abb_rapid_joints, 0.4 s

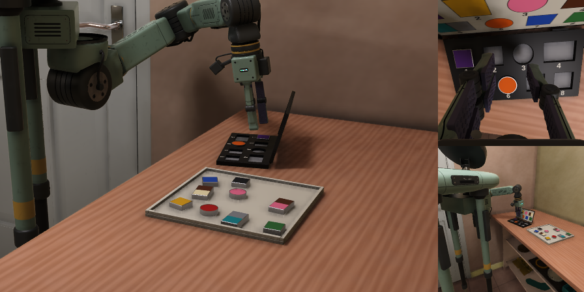R joints -50 106 68 123 73 94 126, 614 -112 897, 17 -5 -99, -40 -92 -2, 38. Torso joints 540. Base. Camera 297 -1476 1276, 16 94 -30, 99 -16 2
MoveAbsJ [-49.7,105.8,67.9,123.3,73.3,94.1,126.1], vmax, fine, tool0;
g_MoveTo 38.2;
Set_torso [540.0];
Set_base [0.0,0.0,0.0];

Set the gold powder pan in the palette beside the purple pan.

MoveAbsJ [-45.9,107.4,62.7,134.6,80.4,85.6,114.8], vmax, fine, tool0;
